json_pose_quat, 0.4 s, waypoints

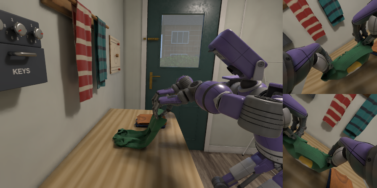R 563 -74 183, 36 9 -93, 93 8 36, 1, tips 16 44 122, 20 60 126, 4 59 125, -13 54 121. L 563 73 183, 35 -11 -93, -93 10 -36, 0, tips 16 -43 122, 20 -58 126, 5 -57 124, -13 -52 122. Base. Camera 615 787 449, 5 -98 -21, -100 -6 2
{"right": {"position": [0.563, -0.074, 0.183], "rotation": [0.105, 0.659, 0.729, 0.153], "gripper": 0.001, "thumb": [0.016, 0.044, 0.122], "index": [0.020, 0.060, 0.126], "middle": [0.004, 0.059, 0.125], "ring": [-0.013, 0.054, 0.121]}, "left": {"position": [0.563, 0.073, 0.183], "rotation": [0.097, -0.653, 0.734, -0.158], "gripper": 0.000, "thumb": [0.016, -0.043, 0.122], "index": [0.020, -0.058, 0.126], "middle": [0.005, -0.057, 0.124], "ring": [-0.013, -0.052, 0.122]}, "base": [0.000, 0.000, 0.000]}

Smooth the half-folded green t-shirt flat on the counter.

{"right": {"position": [0.602, -0.073, 0.228], "rotation": [0.144, 0.650, 0.720, 0.197], "thumb": [0.018, 0.065, 0.112], "index": [0.020, 0.041, 0.118], "middle": [0.004, 0.053, 0.122], "ring": [-0.013, 0.054, 0.122]}, "left": {"position": [0.601, 0.073, 0.228], "rotation": [0.137, -0.643, 0.726, -0.203], "thumb": [0.019, -0.065, 0.111], "index": [0.020, -0.041, 0.118], "middle": [0.004, -0.051, 0.121], "ring": [-0.013, -0.053, 0.122]}}
